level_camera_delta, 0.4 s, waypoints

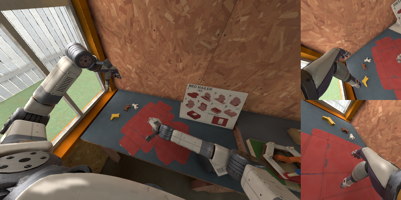R 15 686 368, -8 98 16, -44 -17 88, 96, tips 15 -12 123, 21 106 124, 4 106 125, -13 107 122, -28 104 102. L -212 346 478, 1 100 2, -33 3 -94, 96, tips 15 12 123, 21 -106 124, 4 -106 125, -13 -107 122, -28 -104 102. Camera 748, 0 72 70, 100 0 0

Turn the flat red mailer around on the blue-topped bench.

R500508500500500500500t500500500r500500500l500500500 L560579531504506498500
